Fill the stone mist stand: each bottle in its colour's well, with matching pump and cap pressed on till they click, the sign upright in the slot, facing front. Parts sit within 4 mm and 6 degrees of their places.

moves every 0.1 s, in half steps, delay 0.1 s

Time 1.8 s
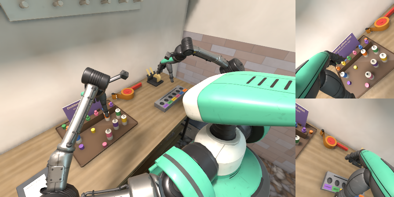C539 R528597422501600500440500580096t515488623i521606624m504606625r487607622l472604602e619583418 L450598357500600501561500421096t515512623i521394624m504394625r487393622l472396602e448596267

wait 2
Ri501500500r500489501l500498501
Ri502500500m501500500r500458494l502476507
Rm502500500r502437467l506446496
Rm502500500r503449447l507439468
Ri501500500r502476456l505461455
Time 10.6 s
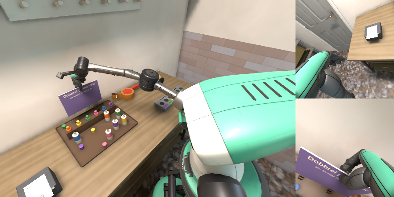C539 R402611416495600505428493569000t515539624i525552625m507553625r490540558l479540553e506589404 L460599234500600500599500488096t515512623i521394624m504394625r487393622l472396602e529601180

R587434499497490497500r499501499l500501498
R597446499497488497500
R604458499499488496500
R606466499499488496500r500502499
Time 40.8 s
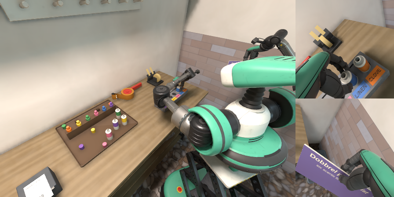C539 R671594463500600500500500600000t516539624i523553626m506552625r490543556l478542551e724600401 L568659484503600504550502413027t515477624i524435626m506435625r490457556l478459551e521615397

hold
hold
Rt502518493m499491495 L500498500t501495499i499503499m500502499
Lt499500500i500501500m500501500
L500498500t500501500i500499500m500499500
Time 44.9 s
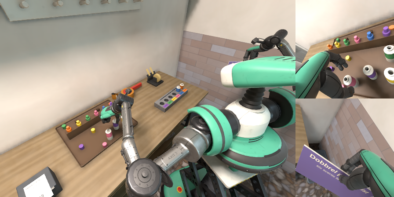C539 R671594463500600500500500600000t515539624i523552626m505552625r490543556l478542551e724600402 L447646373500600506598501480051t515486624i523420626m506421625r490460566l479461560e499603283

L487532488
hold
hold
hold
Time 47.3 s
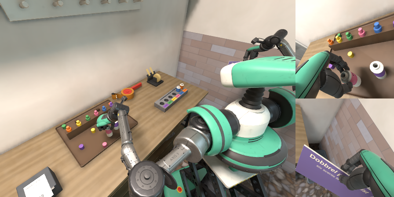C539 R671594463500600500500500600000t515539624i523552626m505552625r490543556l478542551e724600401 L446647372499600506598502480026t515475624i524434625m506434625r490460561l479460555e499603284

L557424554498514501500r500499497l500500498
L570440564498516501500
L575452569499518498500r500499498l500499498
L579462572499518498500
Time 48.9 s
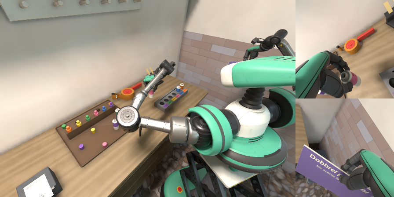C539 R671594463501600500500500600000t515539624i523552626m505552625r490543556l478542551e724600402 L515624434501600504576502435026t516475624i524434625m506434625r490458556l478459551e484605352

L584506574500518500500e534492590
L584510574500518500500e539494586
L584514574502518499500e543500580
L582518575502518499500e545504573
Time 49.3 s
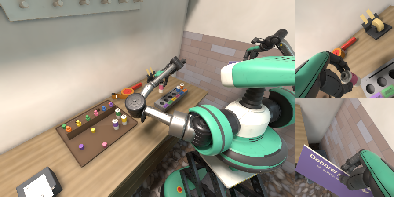C539 R671594463501600500500500600000t515539624i523552626m505552625r490543556l478542551e724600401 L531625448502600503568501427026t516475624i524434625m506434625r490458556l478459551e492604371

L582522575502518499500e551504571
L581530571502516499500e553508564
L578538570502516499500e554512557
L566558561502512499500e548520546
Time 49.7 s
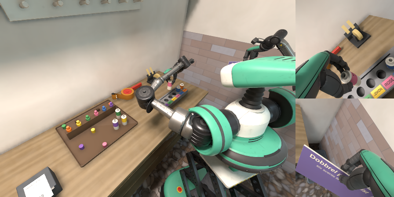C539 R671594463501600500500500600000t515539624i523552626m505552625r490543556l478542551e724600401 L548631464502600503558501419026t516475624i524434625m507434625r490458556l478459551e504605385

L554574551502508499500
L534576530
L515564514
L501538502
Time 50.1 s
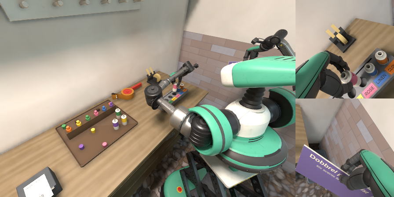C539 R671594463500600500500500600000t515539624i523552626m505552625r490543556l478542551e724600401 L558645473502600503554501416026t516475624i524434625m507434625r490458556l478459551e510612390

L497514499
hold
hold
L500510500
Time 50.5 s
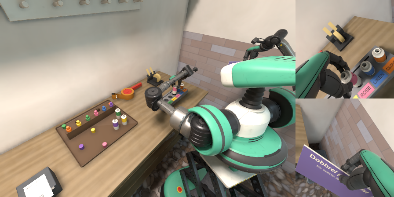C539 R671594463500600500500500600000t515539624i523552626m505552625r490543556l478542551e724600401 L558649474502600504554502416026t516475624i524434625m507434625r490458556l478459551e510613390

L502518499
L502524499
L500526500
L500532500
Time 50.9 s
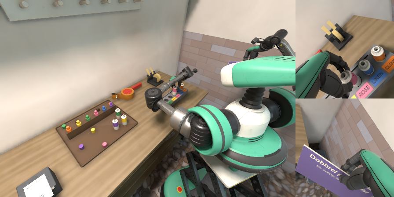C539 R671594463500600500500500600000t515539624i523552626m505552625r490543556l478542551e724600401 L559653474502600504554502416026t516475624i524434625m507434625r490458556l478459551e510615390

L500534500
L500522500
L499508498e497498499
Le497494499
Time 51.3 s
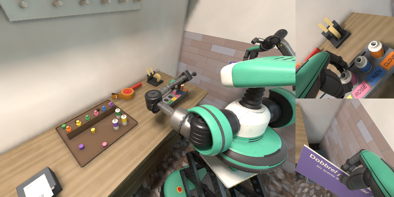C539 R671594463500600500500500600000t515539624i523552626m505552625r490543556l478542551e724600401 L559659474502600504554502416026t516475624i524434625m507434625r490458556l478459551e510617390

hold
Lt502489497i499506498m500505498r500499500
L500500500t501496499i499502499m500502499
L500498500t500501500i500499500m500499500r500501500
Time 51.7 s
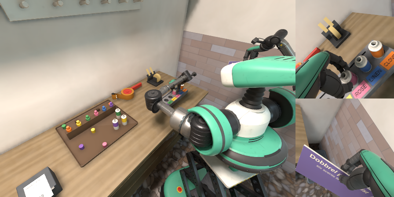C539 R671594463500600500500500600000t515539624i523552626m505552625r490543556l478542551e724600401 L558658474502600504554502416027t516476624i524434625m507434625r490458556l478459551e510617390

Lt499501500i500499500m500498500r500501500
Lt500502500i500498500m500498500
Lt500502500i500498500m500498500
Lt500502500i500498500m500498500
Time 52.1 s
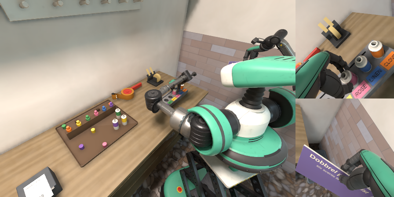C539 R671594463500600500500500600000t515539624i523552626m505552625r490543556l478542551e724600401 L559658474502600504554502416031t516478624i524432625m507432625r490458556l478459551e510617390

L500494500t500503500i500496500m500496500r500500502l500501501
L500472500t499507500i500491500m500491500r500500504l500501503
L497446497i500491500m500491500r500501503
L479426484500498500500r500501506l501501505
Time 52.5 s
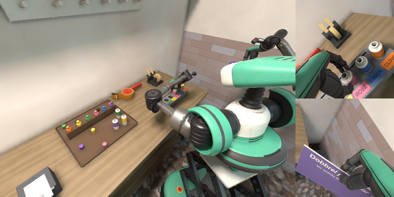C539 R671594463500600500500500600000t515539624i523552626m505552625r490543556l478542551e724600401 L558655474502600504554502416043t515483624i524425625m507425625r490459559l478460553e510614390

L459420468
L439430454500496500500r500500504l500500503e451468458
L425448444500492500500r500500502l500500502
L418464436499492498500r500500502
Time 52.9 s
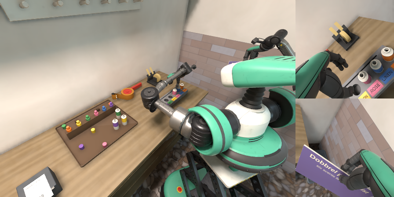C539 R671594463500600500500500600000t515539624i523552626m505552625r490543556l478542551e724600401 L549640466502600504556502417050t515486624i524421625m507421625r490460564l478460557e501609382

L415474433499492498500
L413482433498492501500l501500501
L412486432498492501500e450494414
L412490432498492501500e454492408
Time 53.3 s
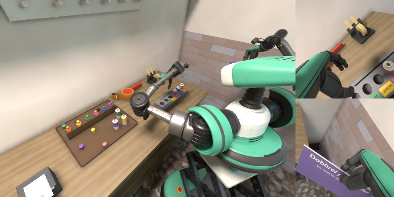C539 R671594463500600500500500600000t515539624i523552626m505552625r490543556l478542551e724600401 L531634452503600505561502421050t515486624i524421625m507421625r490460566l479460559e489608365

L412492432498492501500e462496405
L412496432498492501500e469500401
L412496432500492500500e479494399
L413500433500492500500
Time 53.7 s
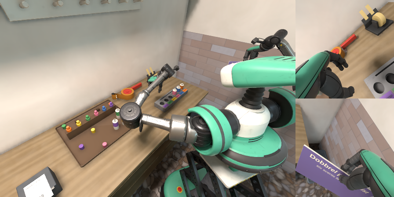C539 R671594463500600500500500600000t515539624i523552626m505552625r490543556l478542551e724600401 L512633438502600505566502425050t515486624i524421625m507421625r490460566l479460559e482607343

L413500433500492500500
L414506431498492501500
L412506432498492501500
L415510433500492500500
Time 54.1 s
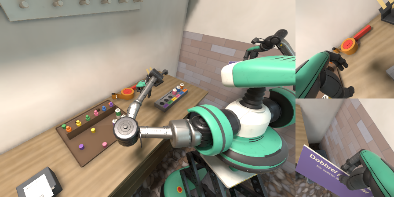C539 R671594463500600500500500600000t515539624i523552626m505552625r490543556l478542551e724600401 L493634423502600505570502429050t515486624i524421625m507421625r490460566l479460559e482606322

L415512433500492500500
L415518433500492500500
L415526435500492500500e527494427
L424542440500494500500e527498439
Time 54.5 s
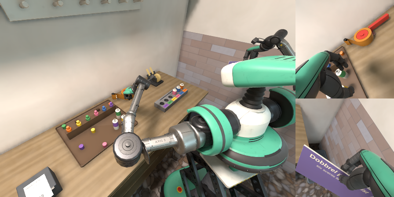C539 R671594463500600500500500600000t515539624i523552626m505552625r490543556l478542551e724600401 L472638407502600505574502433050t515486624i524421625m507421625r490460566l479460559e487604303

L433554448500496500500
L454558466
L479556482
L494536494
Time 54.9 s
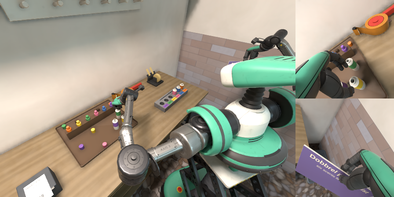C539 R671594463500600500500500600000t515539624i523552626m505552625r490543556l478542551e724600401 L462648400502600506575502434050t515486624i524421625m507421625r490460566l479460559e491603296

hold
hold
hold
L502508499t500499500i499501500m500501500
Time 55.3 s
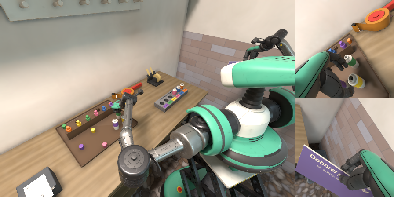C539 R671594463500600500500500600000t515539624i523552626m505552625r490543556l478542551e724600401 L462652400502600505576502435050t515486624i524421625m507421625r490460566l479460559e491603295

L502518499t501495500i499503500m500502500
L503524501t500498500i500502500
L503524501t500498500i500501500
L502526499t500494499i500503499m500503499r500500499l500500499
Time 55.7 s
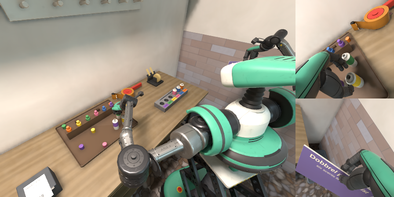C539 R671594463500600500500500600000t515539624i523552626m505552625r490543556l478542551e724600401 L462656400502600505576502435045t515483624i524423625m507423625r490460566l479460559e491603296

L502530499t500496500i500505500m500505500r500500501l500501501
L500520500t500496500
L500506500t500497501i500504501m500504501r500500501l500500501
L499500498t500497500i500505500m500504500
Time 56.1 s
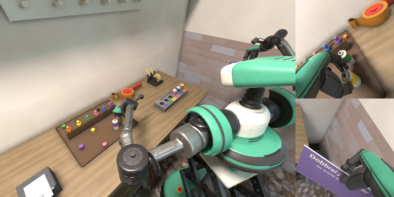C539 R671594463500600500500500600000t515539624i523552626m505552625r490543556l478542551e724600401 L462660400502600505576502434035t515478624i524428626m507428625r490460567l479461560e490603296

Lt500496500i500505500m500505500
L500500500t500495500i500506500m500505500
Lt500501500i500501500m500505500
Lt500501500m500505500
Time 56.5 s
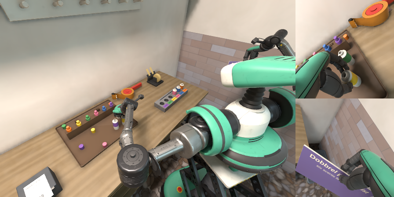C539 R671594463500600500500500600000t515539624i523552626m505552625r490543556l478542551e724600401 L462660400502600505576502435029t515476625i524432626m507433625r490460566l478461560e490603296

Lt500494499i499504499m500501499r500500499
Lt501487497i499507498m500502498r500500497l500500498
Lt501486497l501500497
L500486500m499504499r500500497
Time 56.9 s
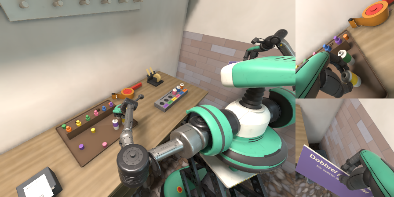C539 R671594463500600500500500600000t515539624i523552626m505552625r490543556l478542551e724600401 L462660400502600505576502435027t515475624i524433625m507433625r490460564l479461558e490603296

L500462500t501489498r500500497l501499497
L503432503t501490498r500500497
L509410507m500504499r500500497l500500498
L520402514t501489498i499507499r500500497l500500498
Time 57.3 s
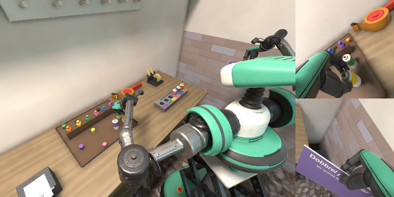C539 R671594463500600500500500600000t515539624i523552626m505552625r490543556l478542551e724600401 L463648400502600506576502435027t515475624i524433625m506434625r490460561l479460555e490603296

L530402523500504500500t501487497i499508498m500505498l500500498
L544412533498506501500t501486497r500499497l500499498
L555422542498506501500t501485496i499509498m500506498l500499498
L567436551499508498500l500499498
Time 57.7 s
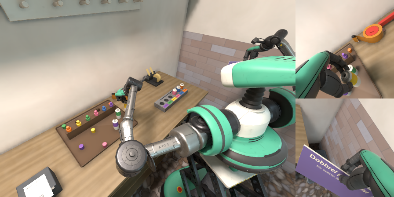C539 R671594463500600500500500600000t515539624i523552626m505552625r490543556l478542551e724600401 L472629407501600505573502432026t515475624i524433625m506434625r490459558l478459552e486604305

L573448557499508498500r500499499
L578460559500508500500l500499499
L582468562500508500500e482500591
L584476563500508500500r499499499e489496595
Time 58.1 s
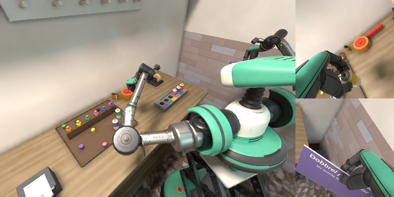C539 R671594463501600500500500600000t515539624i523552626m505552625r490543556l478542551e724600401 L489620419502600505569502428026t515475624i524433626m506434625r490458557l478458551e482605323

L586482563500508500500e496494597
L586492563499508498500
L584494563499508498500
L586500563502508499500
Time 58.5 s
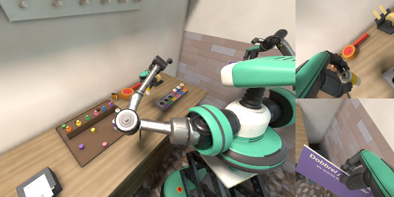C539 R671594463501600500500500600000t515539624i523552626m505552625r490543556l478542551e724600401 L507617433503600504565501424026t515475624i524433626m506434625r490458556l478458551e482604344

L586504563502508499500
L586510563500508500500e530492589
L586516563500508500500
L583524562502508499500
